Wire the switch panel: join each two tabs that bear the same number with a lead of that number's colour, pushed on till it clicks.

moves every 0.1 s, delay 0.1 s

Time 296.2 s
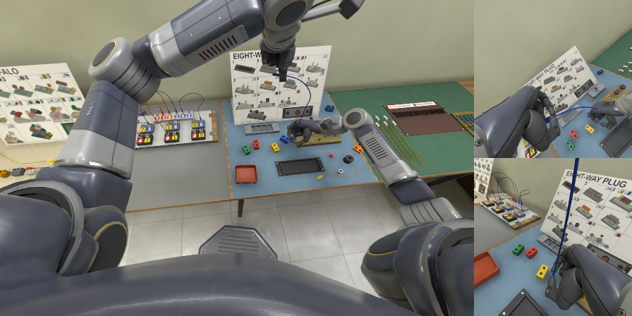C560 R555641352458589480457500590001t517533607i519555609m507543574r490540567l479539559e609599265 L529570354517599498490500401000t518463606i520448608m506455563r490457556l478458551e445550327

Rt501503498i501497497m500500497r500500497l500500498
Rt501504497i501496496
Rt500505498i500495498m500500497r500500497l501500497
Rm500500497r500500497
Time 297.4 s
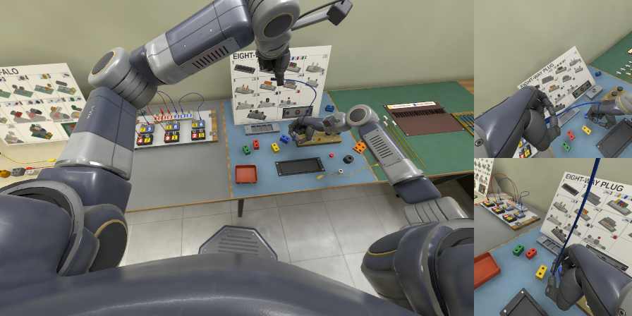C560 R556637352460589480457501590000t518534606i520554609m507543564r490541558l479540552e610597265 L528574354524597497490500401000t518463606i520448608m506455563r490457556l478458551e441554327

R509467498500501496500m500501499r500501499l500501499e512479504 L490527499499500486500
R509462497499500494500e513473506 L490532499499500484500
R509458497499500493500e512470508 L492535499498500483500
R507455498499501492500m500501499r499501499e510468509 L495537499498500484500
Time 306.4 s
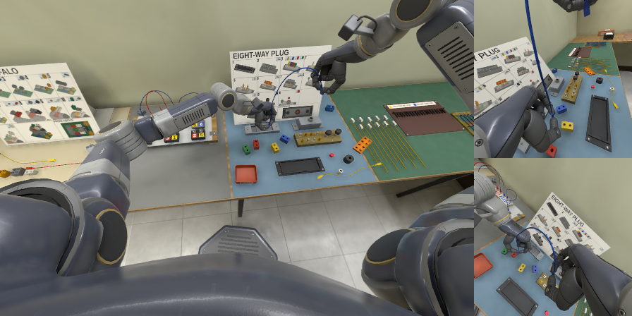C560 R559582355497598481470518594001t518534606i520554608m507545562r490543556l478542551e615550280 L529625359542587475436509424000t518466606i519445609m506456564r491459557l479460552e422589315

R465515526504508507500 L460490521500490500500e476494491
R464516527505509507500 L458490522499489500500e477495490
R464516527505509507500 L458490522499488499500r500499499l500499499e480496490
R465516526505509507500 L459489522500488500500
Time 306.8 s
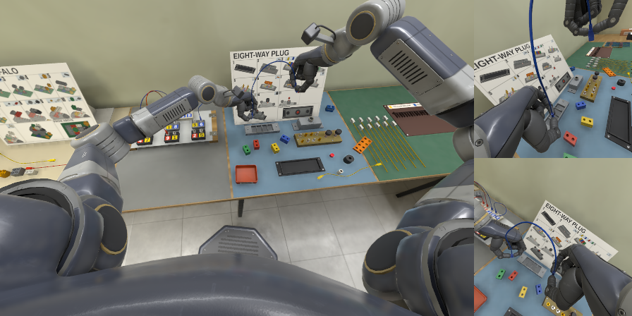C560 R542590368483598488482509598001t518534606i520554608m507545562r490543556l478542551e607556292 L510621370546587483452508413000t518466606i519445609m506455562r490458556l478458551e410588309

R465516527505509507500e479510521 L459489522500489500500
R464516527505509507500e477510520 L459490522500489500500e485495492
R464516527506509507500e476512520 L459490522500488500500e486493492
R465516527506508507500e474513519 L459489522500488500500e488492493
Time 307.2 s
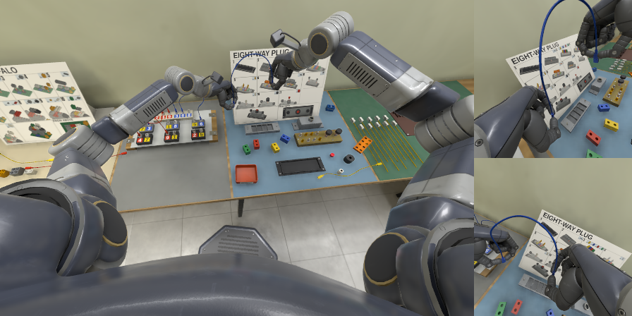C560 R528596380473596497493502600001t518534606i520554608m507545562r490543556l478542551e600559298 L494616380549587490466508406000t518466606i519445609m506455562r490458556l478458551e404586306

R465517526505508507500e472514518 L459490522500489500500e490494494
R465516526505509508500e469513517 L459489522500489500500e492494496
R466516526505509507500e468513516 L460490521500489500500e493493497
R469514524505508506500e468511514 L464491519500489501500
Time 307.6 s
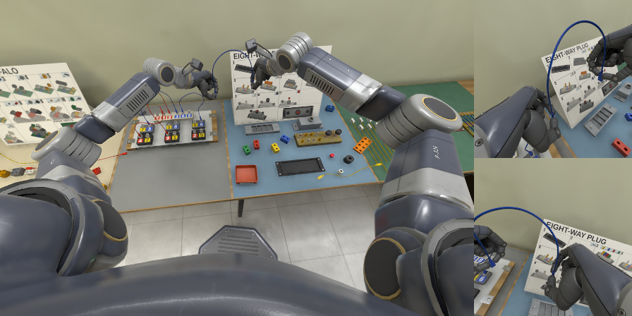C560 R512604392463593507506494600001t518534606i520554608m507545562r490543556l478542551e588564306 L476612390550587498482508402000t518466606i519445609m506455562r490458556l478458551e399583303

R474512520504507506500 L471492516500491501500
R482509513503505504500 L479494511500494500500
R490505508502503502500 L487496507500496500500
R496502503501502501500 L495497502
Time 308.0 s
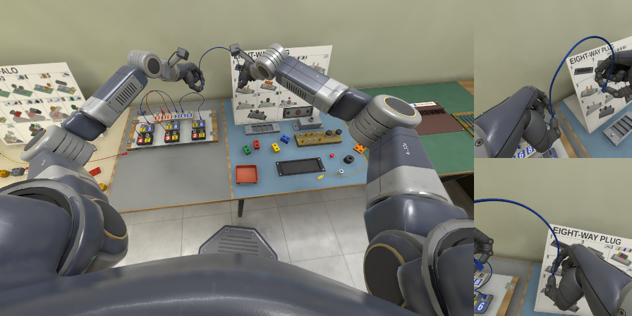C560 R501609400458590515515491598001t518534606i520554608m507545562r490543556l478542551e577569311 L464610397550587504494508400000t518466606i519445609m506455562r490458556l478458551e397581302

R500499500501501501500
hold
hold
hold
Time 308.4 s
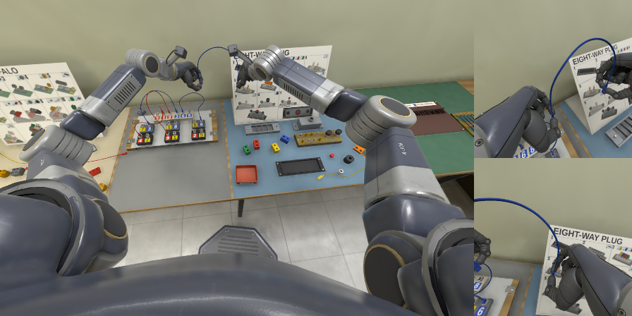C560 R501609401457589516516490598001t518534606i520554608m507545562r490543556l478542551e575569311 L463609398549587504495508400000t518466606i519445609m506455562r490458556l478458551e397580302

hold
L502500499
R502499499 L503500499
hold
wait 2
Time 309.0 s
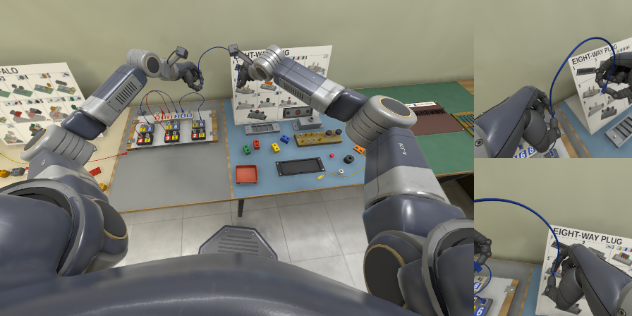C560 R501609402457589516516490598001t518534606i520554608m507545562r490543556l478542551e575569311 L464610398549587504495508400000t518466606i519445609m506455562r490458556l478458551e397581302

hold
hold
B501503503
B505514515
B511529532
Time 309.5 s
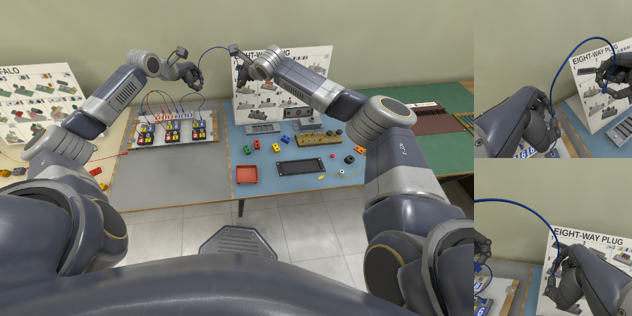C560 R500609402457589516516490598001t518534606i520554608m507545562r490543556l478542551e573569312 L463609398549587504495508400000t518466606i519445609m506455562r490458556l478458551e395581303

B515541545
B517547552
B516546550
B513538541
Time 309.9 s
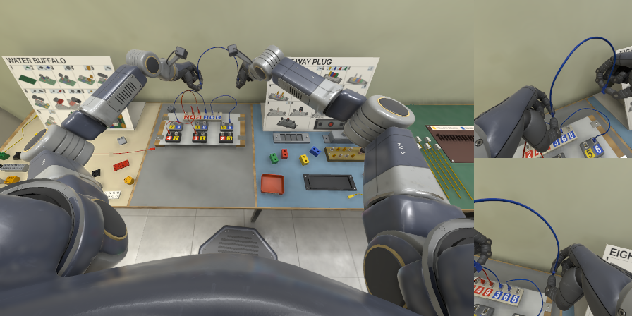C560 R500610401457589516516490598001t518534606i520554608m507545562r490543556l478542551e579569308 L463610398549587504495507400000t518466606i519445609m506455562r490458556l478458551e402581302

B508524526
hold
hold
hold
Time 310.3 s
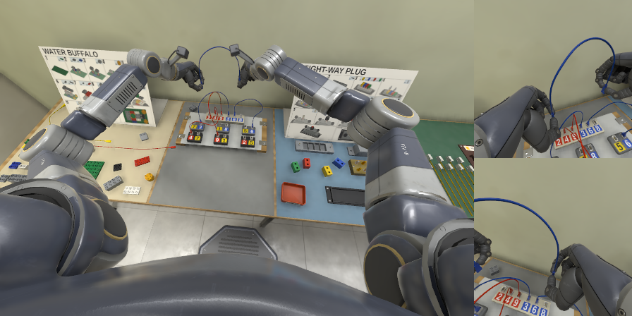C560 R502609401458589516516490598001t518534606i520554608m507545562r490543556l478542551e578569311 L466610397550587504495508400000t518466606i519445609m506455562r490458556l478458551e399580302

hold
hold
hold
hold
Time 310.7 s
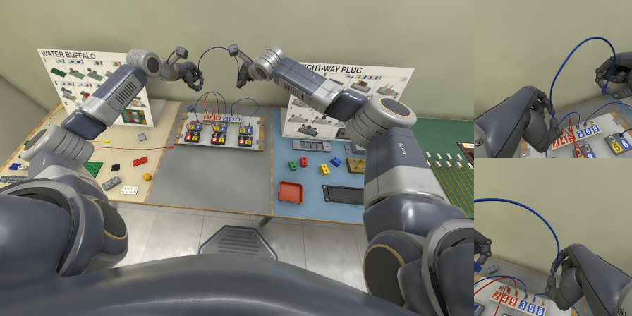C560 R501609402457589516516490598001t518534606i520554608m507545562r490543556l478542551e575569311 L464610398549587504495508400000t518466606i519445609m506455562r490458556l478458551e397581302

hold
hold
hold
hold
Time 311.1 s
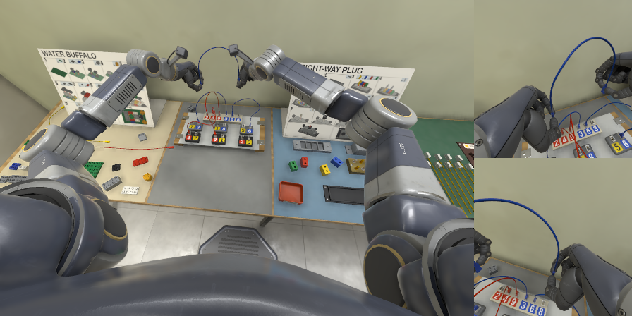C560 R501609402457589516516490598001t518534606i520554608m507545562r490543556l478542551e575569311 L464609398549587504495508400000t518466606i519445609m506455562r490458556l478458551e397581302

hold
Lt501497499i501506496r500499500
hold
R501503498t502507497i501492495 Lt501494497i501508494
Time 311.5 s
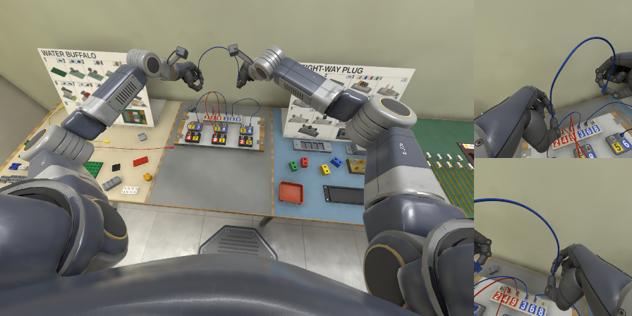C560 R501609402457589516516490598001t518534606i520554608m507545562r490543556l478542551e576569311 L464610398549587504495508400001t518466606i519445608m506455562r490457556l478458551e397581302

R501508498 Lt501493497i501509495
R501517498 Lt501492497
R501525499i499491494 L501501499
R501531498 L501504499i502509494
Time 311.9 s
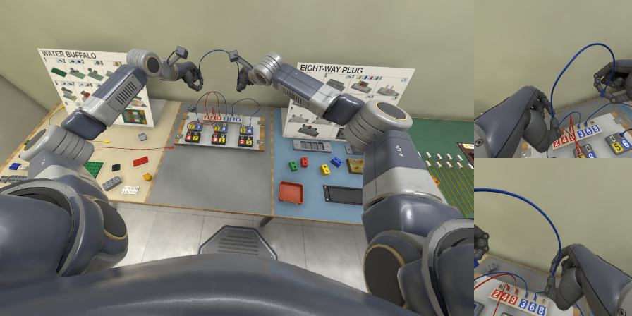C560 R501615401457589516516490598001t519534607i521554608m507545562r490543556l478542551e575572311 L464610398549587504495508400001t518466607i519446608m506455562r490457556l478458551e397581302

R502535498e496515497 L501506498
R502536499t500508496i501492495e493515498 L501507498
R501535499e492516497 L501509499
R500534498e491516497 L501510499
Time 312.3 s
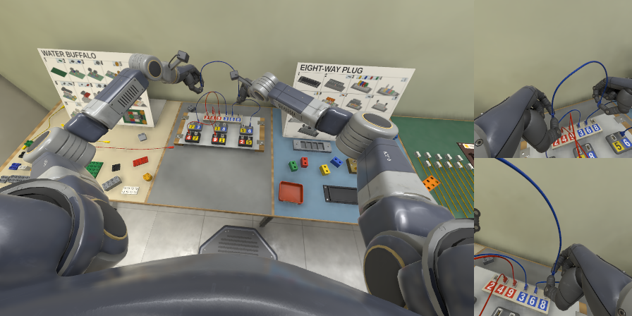C560 R501630401457589516516490598001t520534607i519554608m507545562r490543556l478542551e574578310 L464613398549587504495508400001t518466607i519446608m506455562r490457556l478458551e397582302

R500534498e490515497 L501510498
R501531499t499509495i502491495 L501509499
R501527499 L500508499
R500520498 L501506499
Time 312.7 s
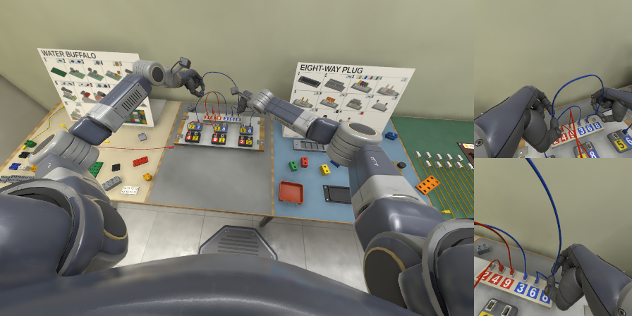C560 R501645401457589516516490598001t519534607i519554608m507545562r490543556l478542551e570585308 L464617398549587504495508400001t518466607i519446608m506455562r490457556l478458551e398584301

R500514498 L500504499
R500507499
R501502499500501500500
hold
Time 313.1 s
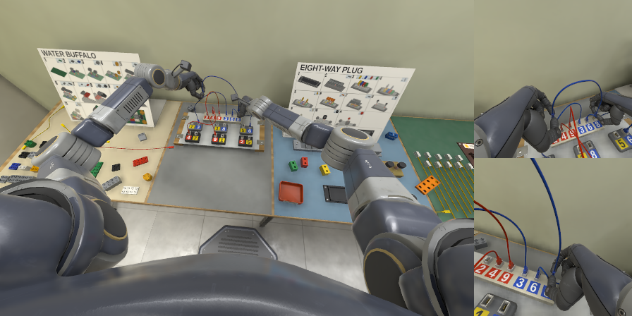C560 R501650401457589516516490598001t518534606i520554609m507545562r490543556l478542551e567588307 L464619398549587504495508400001t518466607i519446608m506455562r490457556l478458551e398586301

R500499498
hold
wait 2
R500500499 L500499498
hold
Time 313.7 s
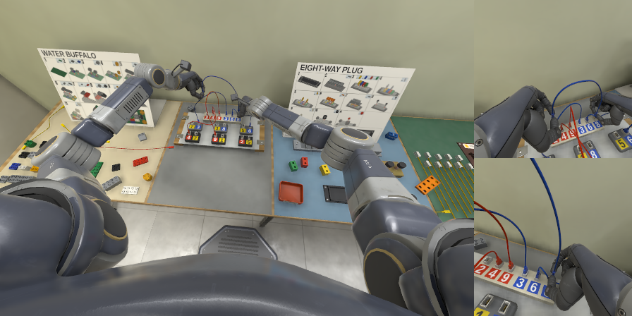C560 R501650401457589516517490598001t518534606i520554609m507545562r490543556l478542551e567588307 L464619398549587504495508400001t518466607i519446608m506455562r490457556l478458551e398585301

R499499498
R500499498
hold
R501500499
R501502499499499500500
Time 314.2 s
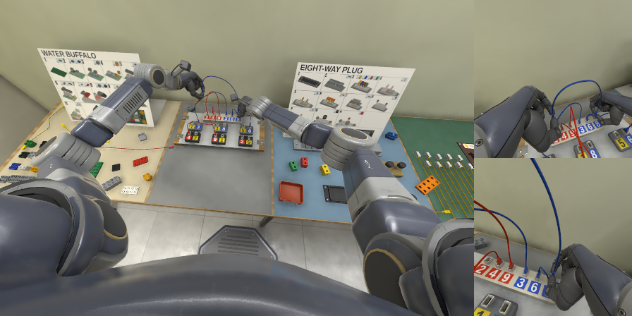C560 R501650401457589516517490598001t518534606i520554609m507545562r490543556l478542551e567588307 L464619398549587504495508400001t518466607i519446608m506455562r490457556l478458551e398586301

R500503500498498499500
R501503500
R501503499500499500500 Lt500492496
R501503498
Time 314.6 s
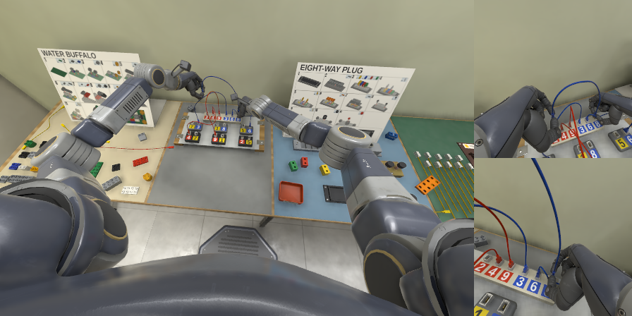C560 R501652402458590514514492599001t518534606i520554609m507545562r490543556l478542551e566588308 L464619398549587504495508400001t518466607i519446608m506455562r490457556l478458551e398586301

R501503498
hold
hold
R501502499
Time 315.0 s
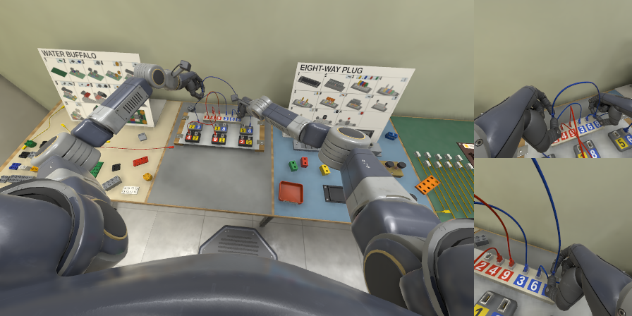C560 R501652402457589514514492599001t518534606i520554609m507545562r490543556l478542551e566588308 L464619398549587504495508400001t518466607i519446608m506455562r490457556l478458551e398586301

hold
hold
R501504498t500511495i501489494m500500501
R501507498t501516492i502485490
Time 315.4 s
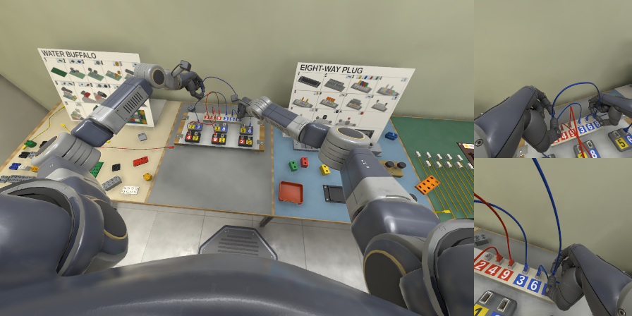C560 R501652402457590513514492599001t518534606i520554609m507545562r490543556l478542551e566588308 L464619398549587504495508400001t518466607i519446608m506455562r490457556l478458551e398586301

R501510497t501517491i502484489
R501512497
R501515496i503483489e494503500
R502517496m500500499
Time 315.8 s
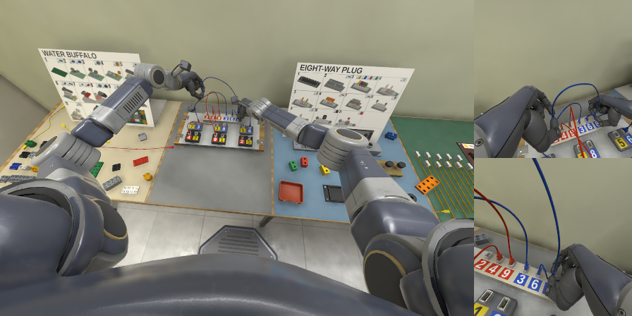C560 R501654402457589514514491599001t518534606i519555608m507545563r490543556l478542551e565589308 L464619398549587504495508400001t518466607i519446608m506455562r490457556l478458551e398586302

hold
R502515495
hold
hold
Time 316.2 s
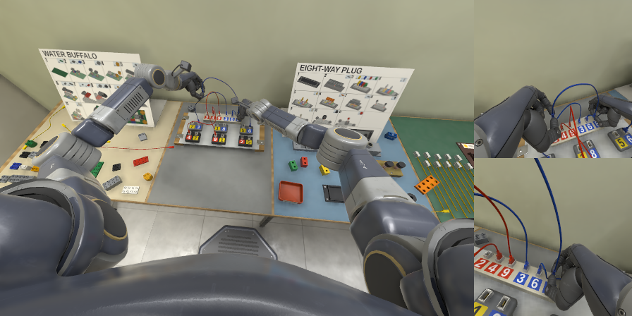C560 R501655402457589514514491599000t519535605i518556609m507545562r490543556l478542551e565589309 L464619398549587504495508400001t518466607i519446608m506455562r490457556l478458551e399586302

R501516495
R501518495
hold
hold
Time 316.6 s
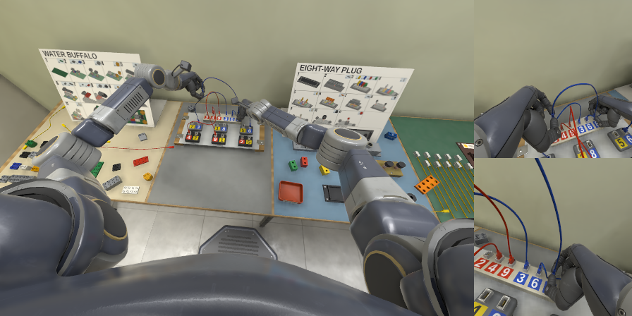C560 R501655402457589515514491599000t519535604i518556609m507545562r490543556l478542551e564589309 L464619398549587504495508400001t518466607i519446608m506455562r490457556l478458551e399586302

hold
R501510497t500514494i504484490
R501504498t500512495i503485491
R501502497t499509497i502489494m500499503r500500502l500499501
R501502496t499503500i501498497m500498507r500497504l500499503
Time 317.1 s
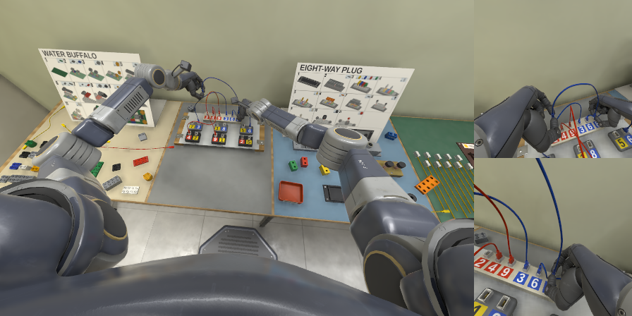C560 R501654402457589514514492599000t519535605i518556609m507545562r490543556l478542551e565589308 L464619398549587504495508400001t518466607i519446608m506455562r490457556l478458551e399586302

R501500496t498492502i499513499m499500508r500498508l501497506
R502497496t497485501i498518498m499500509l501498507
R503490497501501500500t497482501i498519499r500500505
R503483498501501501500i499509500
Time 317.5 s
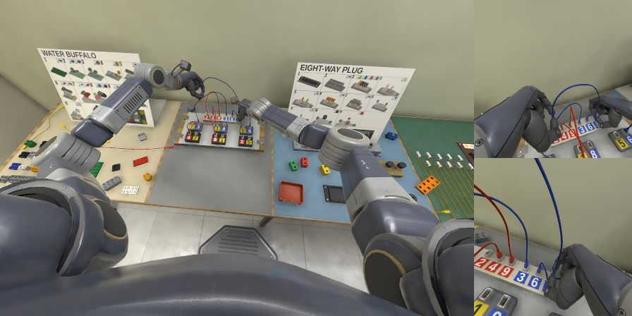C560 R501654400458590513514492599016t517526606i517569607m506544572r490540564l479539558e567589307 L464619398549587504495508400001t518466607i519446608m506455562r490457556l478458551e398586301

R504477499501501501500t500497500i500501500r500500502
R504473499501501501500t499495502i499504502r500500501e511489502 L501500499
R505469498t499494504i499506504e512486503
R505467497501500500500t499494504e512486502
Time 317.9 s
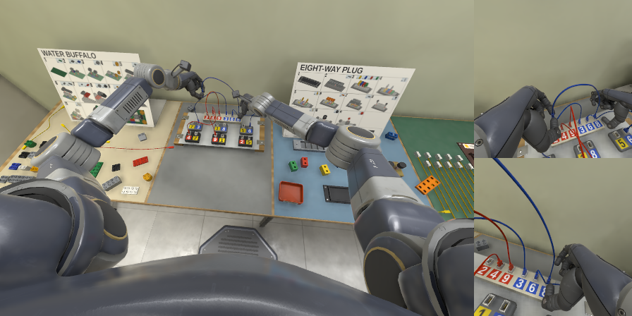C560 R502645401457589515516491598026t516518607i517575608m506544574r490540566l479539559e571586307 L464619398549587504495508400001t518466607i519446608m506455562r490457556l478458551e398586301

R505463497i499503503e512485502
R505461497e511483503
R507462497e510482503 L503499498
R509464497t501505496i501496495 L506498496
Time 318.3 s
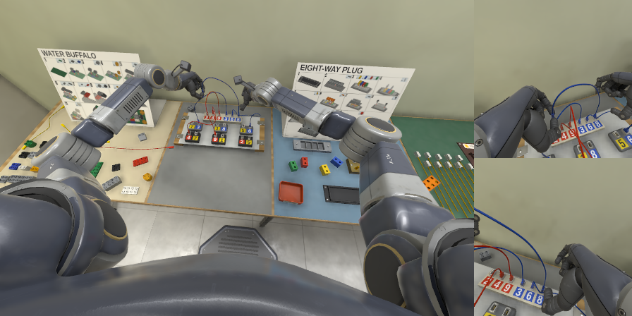C560 R504629400457589516516490598035t515512610i515581612m506544574r490540566l479539559e577579308 L464619398549587504495508400001t518466607i519446608m506455562r490457556l478458551e398586301

R513471497 L515499491
R518479498i501496496 L524500486
R524487498t500501500i499500500 L532501482e504502503
R527494498t500504499i500496499m500500499r500500499l500501499 L536505480e506503504
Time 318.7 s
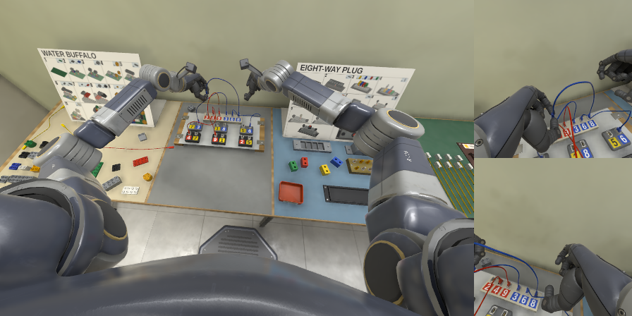C560 R510617399457589516516490598029t516517607i516577607m506544574r490540566l479539559e583574307 L470619394549587504495508400001t518466607i519446608m506455562r490457556l478458551e399586301

R524498498t501505500i501495500m500499500r500499500l500500501 L532511482500500499500e509509503
R519499498r500500501l500500501 L525519486500500498500e510514500
R513500499i500496501m500500501r500500501 L514527492500500498500e508516496
R509500499t500502500 L505534496500500498500e508518494
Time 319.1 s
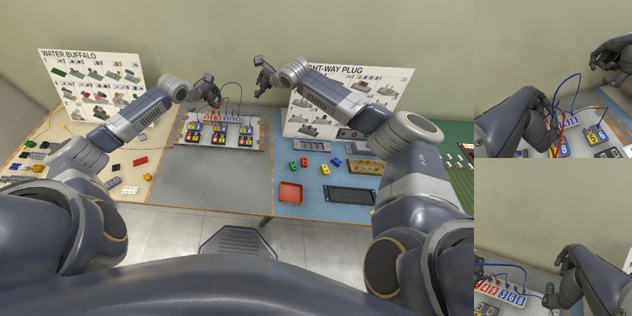C560 R520615399457589516516490598022t517521607i517572607m506543574r490540566l478539560e589574304 L483624387550586504495508400001t518466607i519446608m506455562r490457556l478458551e401590301

R507500499 L501537498500500498500e507518493
R506499499t499498499i500499499 L500537498500500498500e507517493
R505499499t500501499i501497498m500500499r500500499l501500499 L500533499500500498500e508514494
R505499499t500501500i500500499m501500500 L500528499500500498500e507510496
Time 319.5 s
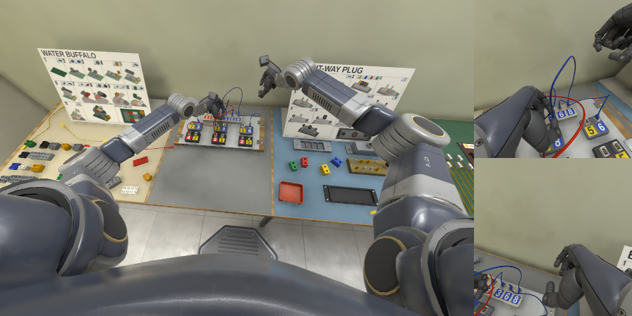C560 R523615399457589516516490598019t517523606i517570608m506544575r490540567l478539560e591574303 L484639387553585504495508400001t518466607i519446608m506455562r490457556l478458551e404597298

Rt500502500i500498500m500500499 L500520499
R502500498i499501501m500500501 L500513499
Ri500501501l500500501 L500506499
hold
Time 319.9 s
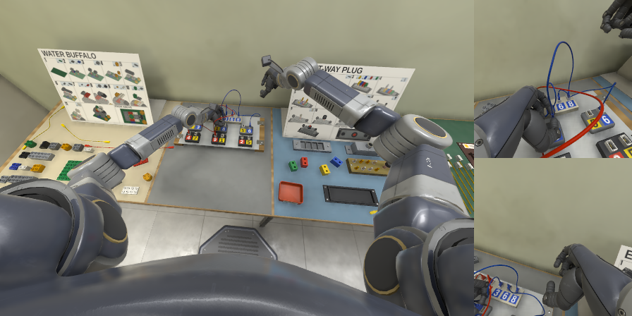C560 R525615399457589516516490598017t517524606i517569607m506544574r490540566l479539559e592574302 L484649387555584504495508400001t518466607i519446608m506455562r490457556l478458551e406601296

R500499499
Rm500500499
L500500499
L500502499500501501500
L500504500499502503500
